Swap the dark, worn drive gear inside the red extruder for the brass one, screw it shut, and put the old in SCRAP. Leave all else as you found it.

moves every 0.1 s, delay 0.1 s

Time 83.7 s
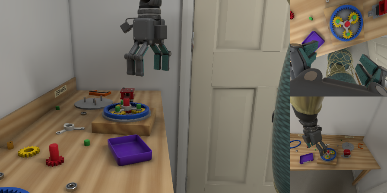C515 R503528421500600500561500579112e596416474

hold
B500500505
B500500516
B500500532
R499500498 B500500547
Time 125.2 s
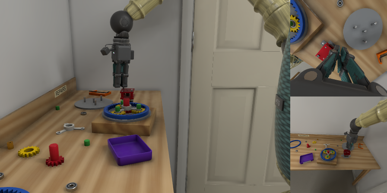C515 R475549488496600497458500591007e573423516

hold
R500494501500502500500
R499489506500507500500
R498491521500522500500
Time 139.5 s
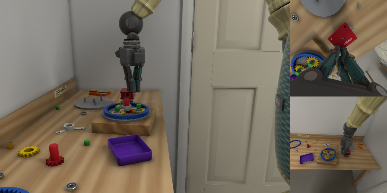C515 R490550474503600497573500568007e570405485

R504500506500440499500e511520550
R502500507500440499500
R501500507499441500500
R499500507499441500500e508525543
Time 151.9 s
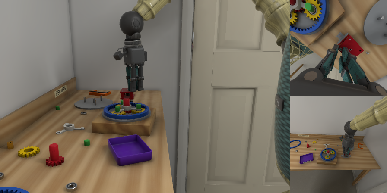C515 R491550478505600501478500598014e575415508

R498500492500560500500e492478459
R497500493500560500500e491479456
R496499493500560500500e490481454
R494499494500560501500e489483452
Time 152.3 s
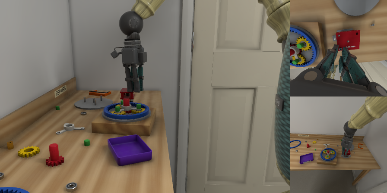C515 R490550475505600497553500585014e572408494

R493500496500560501500e488486452
R492500498500560500500e487489452
R492499499500560500500e487492451
R493500501500560500500e487495450
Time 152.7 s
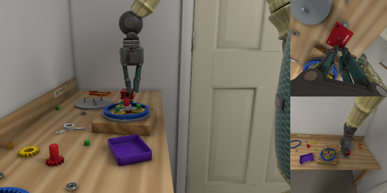C515 R487550473501600495599500510014e567402473

R494500503500559500500e486498449
R494500504500559500500e485500449
R495500505500559500500e485503448
R496500506500560500500e484506447
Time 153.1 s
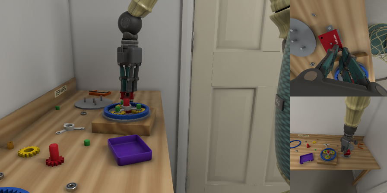C515 R484550474497600496570500429014e560401451

R498499506500556500500e485509450
R499499504501535500500e490507468
Re496503487
R500500501
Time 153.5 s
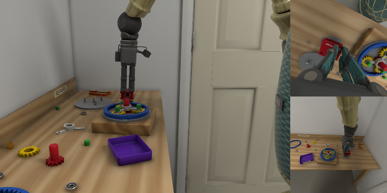C515 R483550477495600500503500400014e555404432

hold
R500500499500500500500
hold
R500500500500495500486
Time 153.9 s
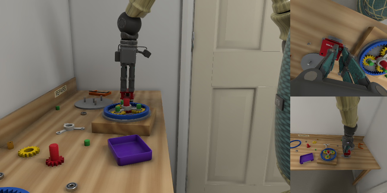C515 R483550477495600500501500400014e554404432

R500500499500487500500
R501500496500473500500
R502500494500455500500
R504500493499444500500
